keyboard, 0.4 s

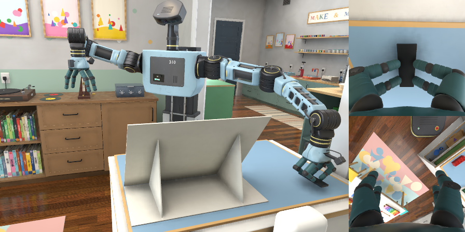R -418 187 1089, 0 100 0, 91 0 -41, 112, tips 19 -66 131, 19 66 131, -19 66 131, -19 -66 131. L 492 431 751, 0 100 0, -95 0 -31, 20, tips 19 18 108, 19 -18 108, -19 -18 108, -19 18 108. Base. Camera 460, 1 27 96, 100 -3 0

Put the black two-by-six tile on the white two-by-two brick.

L> a22 r44 w14 e1 x15
